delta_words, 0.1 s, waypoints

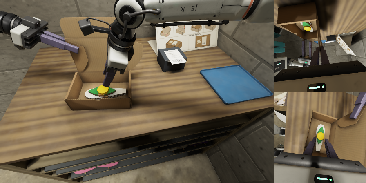R -113 321 336, -39 91 15, -9 -20 97, 40. L -233 257 430, 91 42 -1, -2 6 100, 8. Base. Head -3 50. Camera 1265, 0 77 64, 100 0 0

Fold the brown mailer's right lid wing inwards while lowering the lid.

R right 23 up 7 away 2 tipaway 1 ccw 1 tipleft 2 close 23 L down 2 tipaway 0 close 1 E501500
